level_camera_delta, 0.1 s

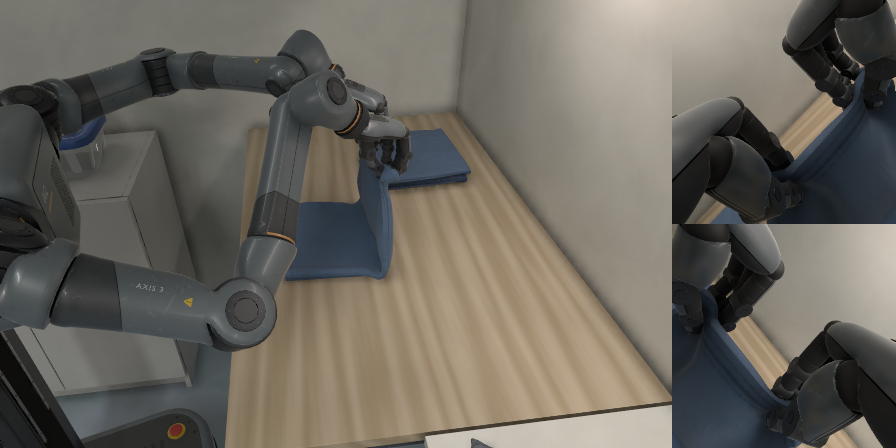R 75 468 829, 15 98 9, 86 -18 48, 3, tips 16 31 124, 24 50 125, 6 51 126, -13 48 122. L 55 468 931, 17 98 -3, -97 17 14, 3, tips 16 -32 124, 24 -52 125, 6 -50 126, -13 -48 121. Base. Camera 705, -2 58 81, 100 4 0

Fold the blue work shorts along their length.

R496500499500500500497t505531488i498483492m500489494r500500500 L496500499500500500497t504470488i499518492m500511494r500500500
